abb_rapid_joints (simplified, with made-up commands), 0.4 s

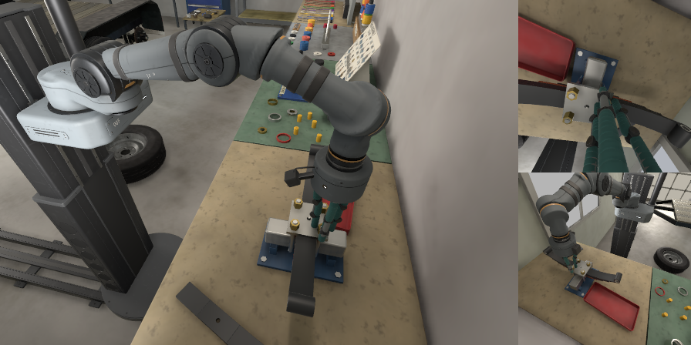R joints 18 -8 66 45 -24 82 -93, 704 -145 160, -1 0 -100, 85 -52 -1, 28. Torso joints 887. Base. Camera 633 -539 669, -14 72 -68, 98 21 2
MoveAbsJ [18.3,-7.5,66.0,45.5,-23.7,81.8,-92.5], v10, fine, tool0;
g_MoveTo 28.2;
Set_torso [886.6];
Set_base [0.0,0.0,0.0];

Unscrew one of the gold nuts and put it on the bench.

MoveAbsJ [13.3,-0.9,65.6,46.3,-23.5,81.3,-42.5], v80, fine, tool0;
